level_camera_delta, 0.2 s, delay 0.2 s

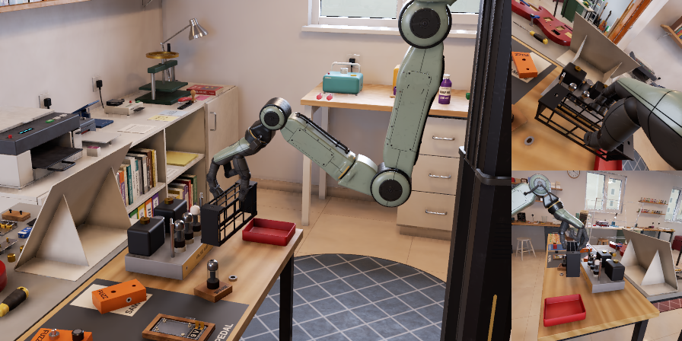R -70 634 1663, -1 100 0, -91 -1 42, 51, tips 19 20 149, 30 89 150, 8 90 150, -14 51 67. Base. Camera 839, 0 32 95, 100 0 0

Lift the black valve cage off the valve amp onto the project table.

R501579499499500499486t501520497i499490498m499491498r500500500 B500500500
